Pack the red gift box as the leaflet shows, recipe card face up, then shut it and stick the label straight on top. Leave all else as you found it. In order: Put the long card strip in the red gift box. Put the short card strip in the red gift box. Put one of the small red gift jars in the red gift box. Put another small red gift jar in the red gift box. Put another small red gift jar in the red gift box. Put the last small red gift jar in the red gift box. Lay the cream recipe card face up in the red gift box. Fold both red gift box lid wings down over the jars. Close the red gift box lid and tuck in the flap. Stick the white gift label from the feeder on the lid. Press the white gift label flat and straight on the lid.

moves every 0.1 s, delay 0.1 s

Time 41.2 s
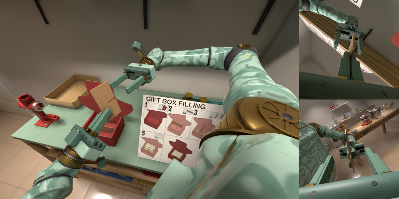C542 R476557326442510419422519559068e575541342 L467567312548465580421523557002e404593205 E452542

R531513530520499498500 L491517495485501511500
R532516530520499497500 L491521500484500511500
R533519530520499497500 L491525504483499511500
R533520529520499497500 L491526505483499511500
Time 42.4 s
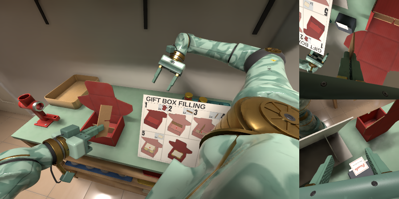C542 R513583362452574452417481552068e588541335 L454593314544545578410520539002e399585208 E452542

R526527528519496493500 L487512513483498510500
R528526528519495493500 L486512516482497510500
R529524527518495492500 L485512520482497511500
R531523527518495492500 L485512524483497511500
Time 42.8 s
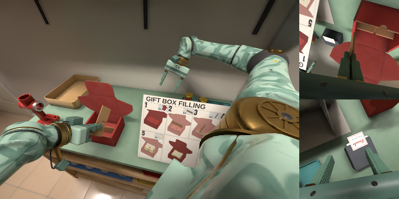C542 R524594374462588471412476541068e590542333 L448599320534568565407516532002e398574221 E452542

R534521526518495492500 L486513527484497511500
R537519525517495492500 L486514527484497511500
R540517525517495491500 L487515526484497511500
R540515524517494491500 L490517520487497511500
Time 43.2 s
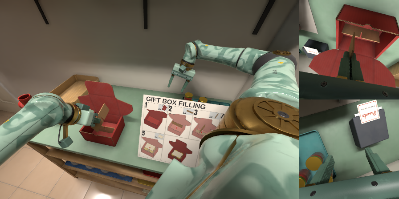C542 R538604385474596492407477528068e593542330 L442604330520586546404508526002e407563237 E452542

R540514522517494490500 L494518512491498509500
R538513519516493490500e512511487 L496514505496499505500e514499509
R535512517515492490500 L498506501499499502500e507502504
R529512515515491491500
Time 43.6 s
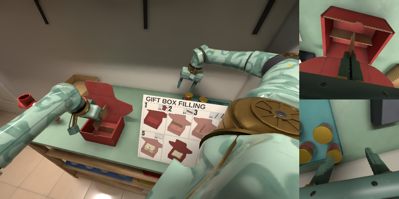C542 R555610394487598513402486514068e597543326 L439611336508594533403501523002e418559247 E452542

R524513511514490490500 L501500500500500500500
R516513507512491492500
R507513504508493494500
R502510501504496497500
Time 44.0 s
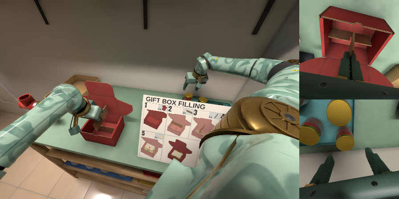C542 R565616400497595531400497499068e601545322 L439612337508594533403500522002e419560248 E452542

R500505500
L500499499
hold
R500499500
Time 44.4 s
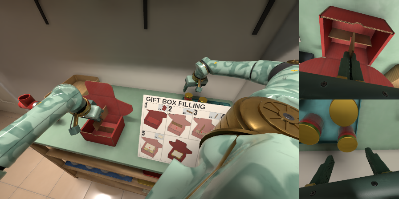C542 R566619400498594534400500495068e601545322 L439612336508594533402500522002e419560248 E452542

hold
L500500500
L500505500
L499510500500499500500
L499515500
L499518501
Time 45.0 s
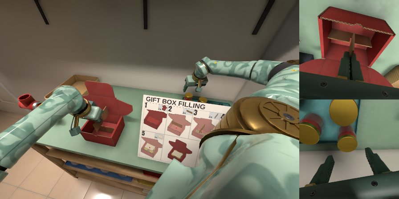C542 R566619400498594534400500495068e601545322 L439614336508594533402500522002e420561248 E452542

L500516500
L500511500
L500505499
hold
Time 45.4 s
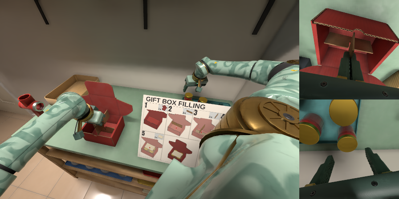C542 R566619400498594534400500495068e601545322 L439621337507594533402500521002e421564248 E452542

hold
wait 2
L499500500
L499501500
L500504499
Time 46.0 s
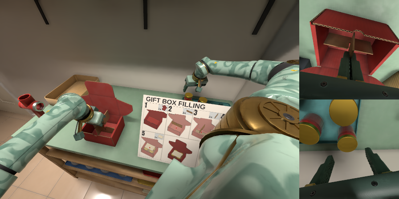C542 R566619400498594534400500495068e601545322 L439621337507594533402500521002e421564248 E452542

L500506499
L500506499
L500505500
L500505500
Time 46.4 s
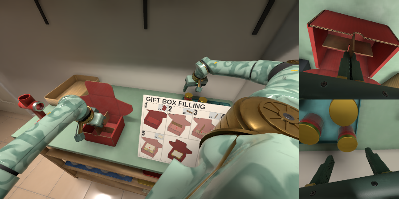C542 R566619400498594534400500495068e601545322 L439624337508594533402500521002e422565247 E452542

L500504500
L500504500
L500504499
L501506499
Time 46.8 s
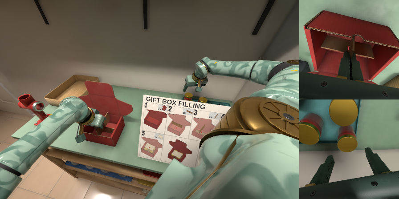C542 R566619400498594534400500495068e601545322 L438626337508594533402500521002e423566248 E452542

L501508499
L500510500
L500510500
L500510500
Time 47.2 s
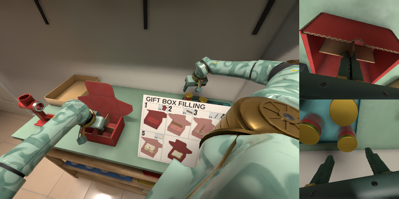C542 R566619400498594534400500495068e601545322 L439629337508594533402500521002e424568248 E452542

L500511499
L500512499
L500511500
L500509500
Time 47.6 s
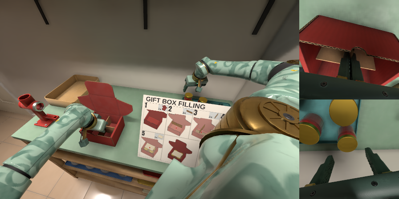C542 R566619400498594534400500495068e601545322 L439634336508594533402500521002e426570248 E452542

L500507500
hold
hold
hold
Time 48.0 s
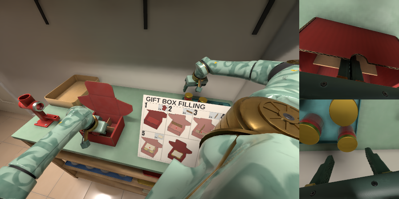C542 R566619400498594534400500495068e601545322 L439637337507594533402500521002e427571248 E452542

R500507500
R501514499
R501520499
R500521499e494505505
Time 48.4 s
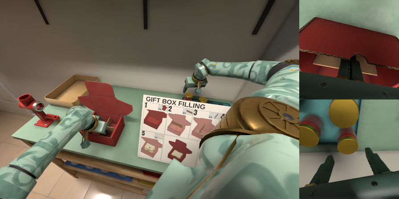C542 R566622400498594534400500495068e600545323 L439637337507594533402500521002e427571248 E452542

R499517500
R500511500
R500506499
hold
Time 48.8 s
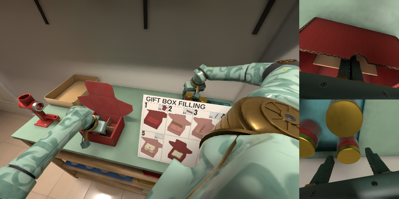C542 R566629400498594534400500495068e598546325 L439637337507594533402500521002e427571248 E452542

hold
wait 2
R500499500500500500460
R500499500500500500460
R500499500500500500460
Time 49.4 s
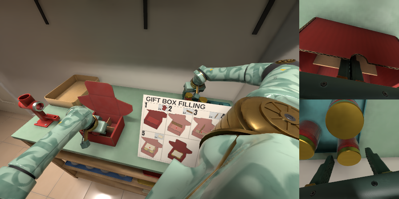C542 R566630400498594534400500495063e598546325 L439637337508594533402500521002e427571248 E452542

R500499500500500500490
R500499500500500500490
R500499500501500500490
hold
R500499499500500500500
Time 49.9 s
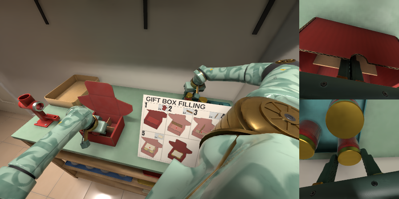C542 R566630400498594534400500495049e598546325 L439637337508594533402500521002e427571248 E452542

hold
hold
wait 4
R499499500
hold
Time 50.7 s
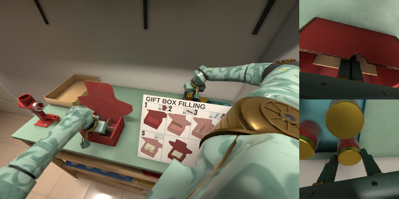C542 R566630400498594534400500495049e598546325 L439637337507594533402500521002e427571248 E452542

hold
hold
R500493499 L500501500500500500522
R501486499
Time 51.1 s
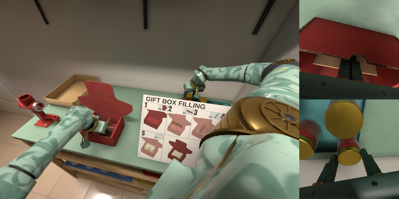C542 R566629400498594534400500495049e598546325 L439637337507594533402500521002e427571248 E452542

R501473499
R499460499 L500498499
R490453497501501502500 L500493499
R480453494502501504500e507500492 L500487499
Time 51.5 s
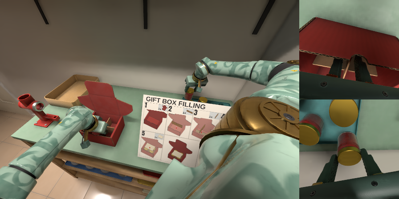C542 R565617400498594534400500495049e601545322 L439637336507594533402500521024e427571248 E452542

R468460491502500506500e504502496 L501472499
R459466487500499506500 L500458497
R453472483499498506500 L491454489501504500500
R451475481498498505500 L482460479501508499500e461485481
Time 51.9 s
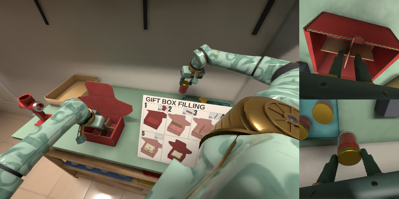C542 R551602396491593535400492495049e602545320 L438624336507594533402500522024e422567247 E452542

R451477479498498505500 L472471468500509499500e456490472
R451478478498498505500 L467480462500508499500
R452480477497498505500 L465486459500508499500
R453480475497498504500 L464487458500507499500
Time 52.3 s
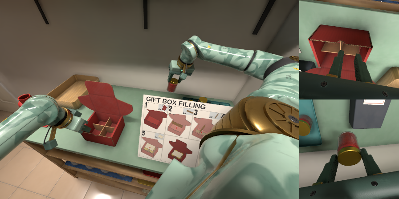C542 R531592388484593532401485493049e598543325 L427612323512593534406500533024e406563236 E452542

R454481473497498503500 L464488457500507500500
R455481471497498503500 L464487457500507500500
R456482470497498503500 L464487457500508499500
R457482468497497503500 L464485458500508499500
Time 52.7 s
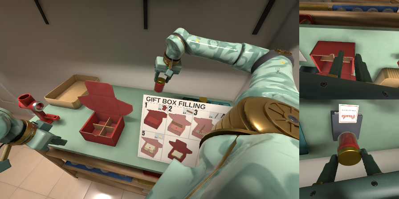C542 R512584377479594528402481491049e591541332 L412607306515593533409500542024e392562219 E452542

R458483466498497502500 L465485458500508500500
R459483465498498502500 L466484458500507500500
R460485464497498501500e470489518 L466484458500507499500
R460487464497498501500e466486518 L465483458500508499500
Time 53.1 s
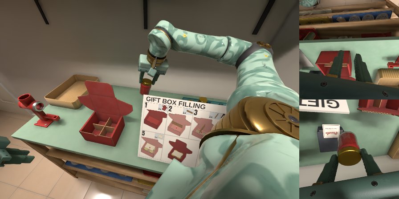C542 R495578363476594524403478489049e580538339 L397601288519593532414499552024e385559201 E452542

R459488464498498500500 L465484457501508500500
R459491464499498499500 L466485457501507500500
R457495466499498499500 L466484457501507500500
R455500470500498499500 L467484458501507500500
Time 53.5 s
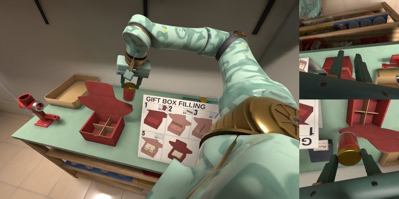C542 R477574348477595521403479487049e564533347 L383594271522592532420499560024e382556185 E452542

R453507478501498498500 L473486466500506500500
R452514486502499497500 L480490475500504500500
R454521496503499496500 L489495487
R456526504504499496500 L496498495500501500500
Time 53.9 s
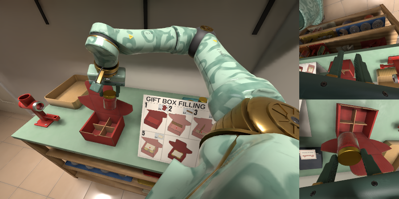C542 R458578340481595522402484485049e540530350 L373589258525592531425498566024e382553175 E452542

R459530512505499496500
R462534517506499495500
R467537520506499494500
R472538521506498494500
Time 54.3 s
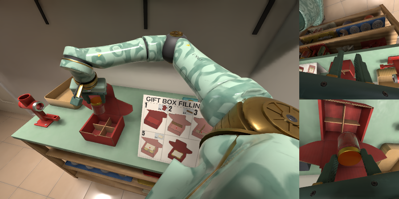C542 R441591345488595529402493483049e520533347 L372589258525592531425498567024e382552174 E452542

R481533517504497496500
R491526511503497497500
R498514505
R501505502
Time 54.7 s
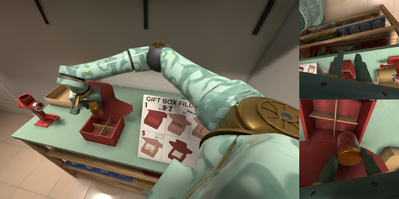C542 R434603351493594533402499480049e508539344 L372589258525592531425498567024e382552174 E452542

R501500501
hold
R501500501
R501505501500501500500
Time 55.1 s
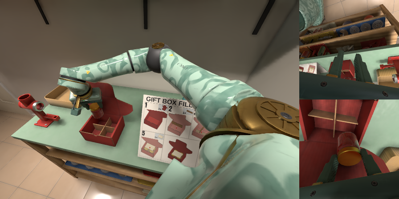C542 R434605351493594533402500480049e508540344 L372589258525592531425498567024e382552174 E452542

R502513502500502500500
R501522502
R501530501
R501534500
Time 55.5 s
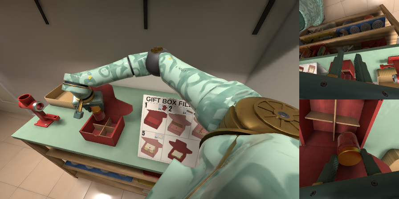C542 R434612352494594533402500481049e507543343 L372589258525592531425498567024e382552174 E452542

R501534499
R501531499
R501525499
R501516499500500500500
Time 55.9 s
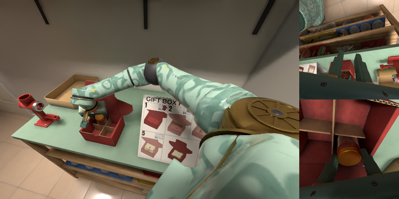C542 R434626352494594534402500481049e506551342 L372589258525592531425498567024e382552174 E452542

R501509499
hold
hold
R500500500
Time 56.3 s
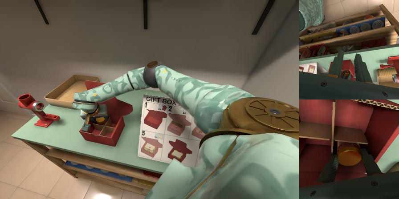C542 R434629352494594534402500481049e505554341 L372589258525592531425498567024e382552174 E452542

hold
R500499500500500500500
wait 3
R501500500500500500510
R501500500500500500507
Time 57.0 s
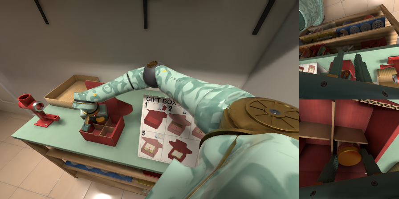C542 R434629352494594534402500481049e505554341 L372589258525592531425498567024e382552174 E452542

hold
R500499499
hold
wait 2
R500496500
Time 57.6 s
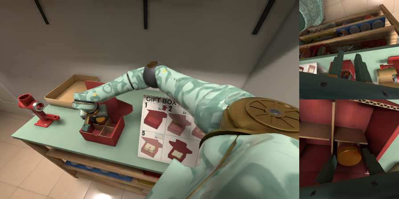C542 R434629352494594534402500481056e505554341 L372589258525592531425498567024e382552174 E452542

R501490500
R502476499499502501500
R505461496499504501500
R513453490498505501500
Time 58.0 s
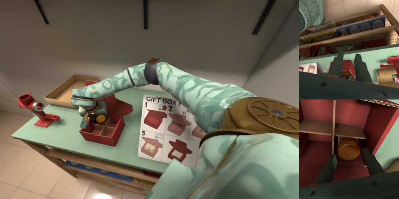C542 R434623352494594533401499483056e506551342 L372589258525592531425498567024e382552174 E452542

R523452484497505501500
R530455482495503501500
R534456483495502500500
R538459487495501500500
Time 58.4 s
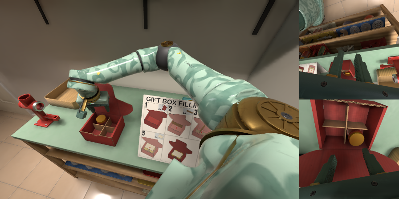C542 R444604346493595529401496488056e515540347 L372589258525592531425498567024e382552174 E452542

R541461490495501500500
R545466498496503500500
R548471507496504500500
R549480518497506501500
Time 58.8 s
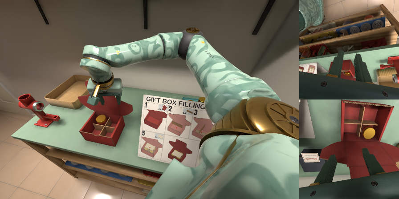C542 R461588343493597524400495492056e532531350 L372589258525592531425498567024e382552174 E452542

R548488527498507501500
R547497532498509501500
R547502535499509501500
R547507536500510501500
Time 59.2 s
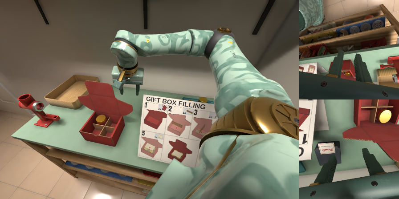C542 R481584354492597521400492502056e554531349 L372589258525592531425498567024e382552174 E452542

R547509534501510500500
R547512532501510500500
R548513531501510500500
R549514528501509499500
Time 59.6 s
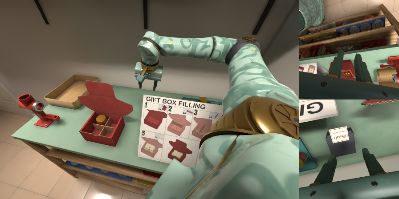C542 R500589368494597522402490516056e573536343 L372589258525592531425498567024e382552174 E452542

R551514525502509499500
R552514522502509499500
R553514520501509498500
R553515518501509498500
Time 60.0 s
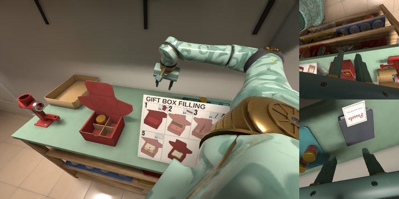C542 R521595378498597525405491528056e587541335 L372589258525592531425498567024e382552174 E452542

R554515516501509498500
R555515513502508498500
R555515511502508498500e521507477
R555516510501509497500e518508478 Le500501500
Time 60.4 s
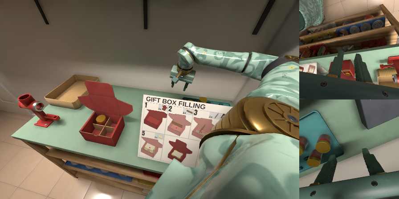C542 R544601384503597526408492540056e597543326 L372589258525592531425498567024e382552174 E452542

R555516510501509497500e515506481
R555516509502510497500e514503482
R556518507502510496500e512504484
R553520505501512495500e509504487
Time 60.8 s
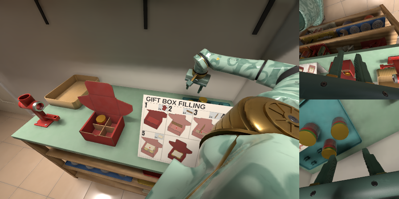C542 R567608388511596527415495552056e604546317 L372589258525592531425498567024e382553174 E452542

R550522504501514495500e506504492
R537521503502512495500e503502497
R520518501502508496500e499503501 Le501500500
R506511500501504498500
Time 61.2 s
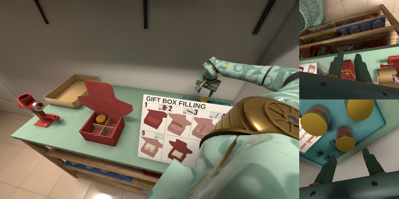C542 R585617389521594525424500565056e607547313 L372589258525592531425498567024e382552174 E452542

hold
hold
hold
R501507500500500500512
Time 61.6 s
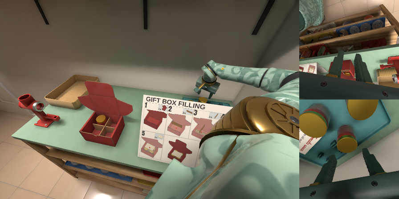C542 R585620389523594525426500567056e606548314 L372590258525592531425498567024e382553174 E452542

R502514500
R502520500
R502521500
R501517500
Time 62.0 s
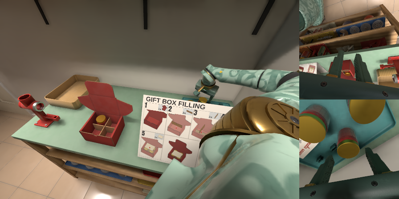C542 R586626389523594525426500567068e605549315 L372589258525592531425498567024e382553174 E452542

R500511500e497498505
R500506500e498496504
hold
hold
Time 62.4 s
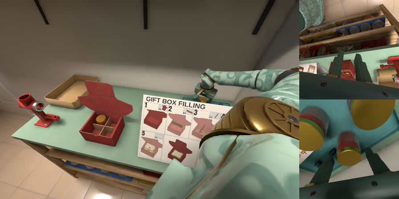C542 R587630389523594525426500567068e604548317 L372589258525592531425498567024e382553174 E452542

R500499499
R500499499500500500460
R500499500500500500460
R500500500500500500460
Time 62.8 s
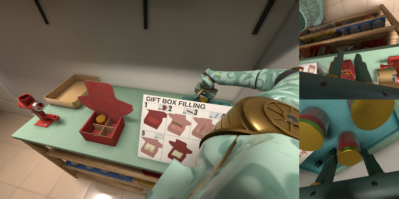C542 R586630389523594525426500567050e604547317 L372589258525592531425498567024e382553174 E452542

R500500500500500500490
R500500500500500500490
R500500500500500500490
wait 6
R501501500
hold
hold
hold
R501495500
R501487500
